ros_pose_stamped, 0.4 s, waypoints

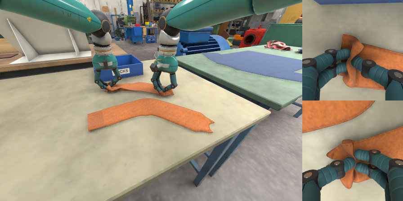R 598 -53 14, 1 3 -100, 62 79 3, 0, tips 0 -5 137, 12 11 141, -12 11 141. L 638 190 15, 11 10 -99, 37 -93 -6, 1, tips 0 7 137, 12 -11 141, -12 -12 141. Base. Head 0 36. Camera 196 0 253, 81 0 -59, 0 -100 0
right_pose: {position: {x: 0.5978, y: -0.0529, z: 0.0144}, orientation: {x: -0.327, y: -0.945, z: -0.015, w: 0.001}}
right_gripper: {position: 0.0000}
right_thumb: {thumb_x: 0.0000, thumb_y: -0.0048, thumb_z: 0.1366}
right_index: {index_x: 0.0115, index_y: 0.0110, index_z: 0.1410}
right_middle: {middle_x: -0.0115, middle_y: 0.0108, middle_z: 0.1411}
left_pose: {position: {x: 0.6380, y: 0.1904, z: 0.0148}, orientation: {x: -0.980, y: -0.186, z: -0.062, w: 0.041}}
left_gripper: {position: 0.0008}
left_thumb: {thumb_x: 0.0000, thumb_y: 0.0067, thumb_z: 0.1374}
left_index: {index_x: 0.0115, index_y: -0.0107, index_z: 0.1411}
left_middle: {middle_x: -0.0115, middle_y: -0.0117, middle_z: 0.1413}
base: {forward: 0.0000, left: 0.0000, turn_left: 0.000}
head: {pan: -0.001, tilt: 0.629}

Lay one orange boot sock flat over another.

right_pose: {position: {x: 0.5997, y: -0.0507, z: 0.0142}, orientation: {x: -0.327, y: -0.945, z: -0.015, w: 0.001}}
right_gripper: {position: 0.0339}
right_thumb: {thumb_x: 0.0000, thumb_y: -0.0268, thumb_z: 0.1458}
right_index: {index_x: 0.0115, index_y: 0.0235, index_z: 0.1469}
right_middle: {middle_x: -0.0115, middle_y: 0.0239, middle_z: 0.1470}
left_pose: {position: {x: 0.6390, y: 0.1869, z: 0.0144}, orientation: {x: -0.980, y: -0.186, z: -0.065, w: 0.040}}
left_gripper: {position: 0.0341}
left_thumb: {thumb_x: 0.0000, thumb_y: 0.0266, thumb_z: 0.1453}
left_index: {index_x: 0.0115, index_y: -0.0242, index_z: 0.1471}
left_middle: {middle_x: -0.0115, middle_y: -0.0260, middle_z: 0.1461}
base: {forward: 0.0001, left: -0.0001, turn_left: 0.000}
